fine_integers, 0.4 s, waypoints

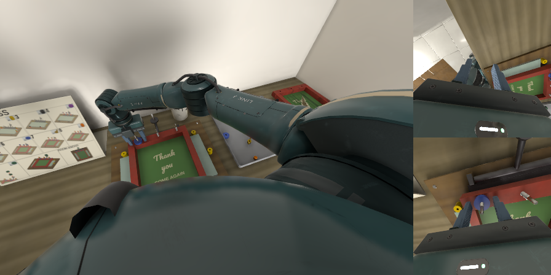R 549 39 879, 1 -1 -100, -15 -99 1, 48. L 318 351 1036, -1 0 -100, 71 -71 -1, 45. Base. Head -31 53. Camera 93 -38 1365, 52 -31 -80, -51 -86 0
54878,3910,87937,31270,-2281,171,4776,31770,35055,103643,-28948,-11987,136,4529,0,0,0,-5399,9251

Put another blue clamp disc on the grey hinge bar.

54519,2793,94738,31123,-3769,162,4776,31770,35055,103651,-28948,-11988,134,4529,3,5,1,-5392,9249
